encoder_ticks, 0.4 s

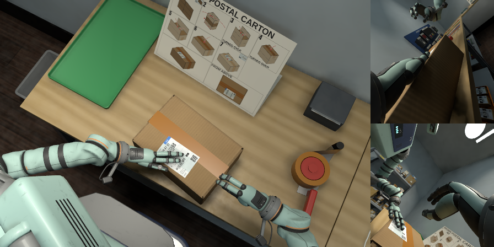R joints 26 73 -55 108 -11 66 33, 334 -165 232, 6 89 -46, 3 46 89, 23, tips 12 21 105, 18 57 106, 4 57 105. L joints 5 35 -41 120 48 -39 -2, 329 41 71, 23 -35 -91, -49 76 -42, 24, tips 47 -87 63, 22 -120 82, 4 -128 86. Torso joints 328. Base. Camera 93 -176 1245, 31 17 -94, 50 -87 1
2339,2884,1424,3274,1926,2794,2420,23,12,21,105,18,57,106,4,57,105,2100,2448,1577,3408,2588,1602,2027,24,47,-87,63,22,-120,82,4,-128,86,328,0,0,2048

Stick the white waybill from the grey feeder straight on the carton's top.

2339,2884,1424,3274,1926,2794,2420,23,12,21,105,19,57,105,3,57,105,2102,2406,1563,3391,2554,1574,2044,23,46,-87,63,23,-121,82,4,-126,89,328,0,0,2048
